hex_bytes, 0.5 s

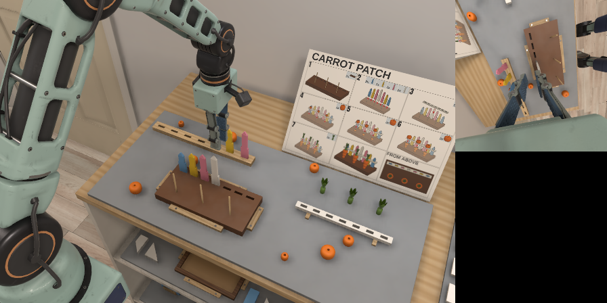R -43 721 713, 0 100 0, -46 -1 -89, 22. Base. Camera 912, -2 73 68, 100 3 0

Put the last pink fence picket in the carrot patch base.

8D93938FE80280181BD72800800800
